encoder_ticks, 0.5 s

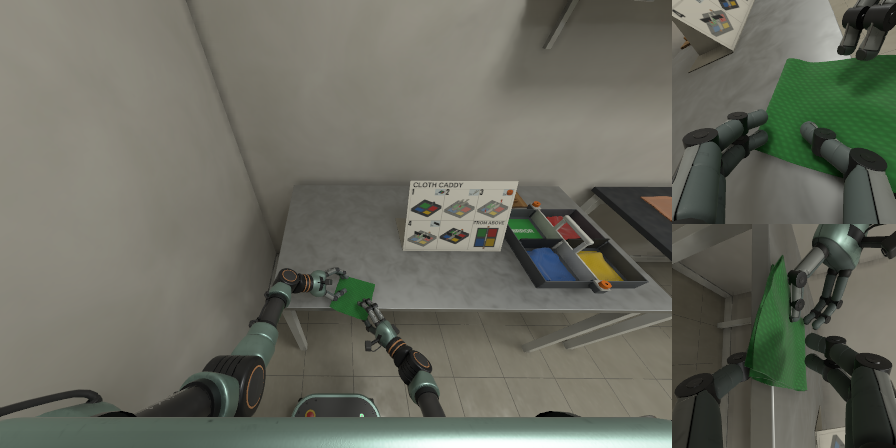R joints -18 -3 73 114 -35 -122, 427 -95 816, 81 53 -27, 31 0 95, 42, tips 0 -30 146, 12 29 147, -12 29 147. L joints 15 -8 53 55 -59 -39, 519 -27 826, 26 -80 -54, -90 1 -44, 32, tips 0 25 146, 12 -24 147, -12 -24 146. Torso joints 851. Base. Head 0 49. Camera 130 0 1610, 66 0 -75, 0 -100 0
1839,2019,2876,3345,1649,665,42,0,-30,146,12,29,147,-12,29,147,2213,1954,2649,2679,1376,1599,32,0,25,146,12,-24,147,-12,-24,146,851,0,0,2048,2048,2601

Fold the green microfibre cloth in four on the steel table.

1843,2020,2867,3353,1646,655,31,0,-24,145,12,24,146,-12,24,146,2213,1953,2646,2678,1378,1597,36,0,29,146,12,-24,147,-12,-24,146,851,0,0,2048,2048,2602
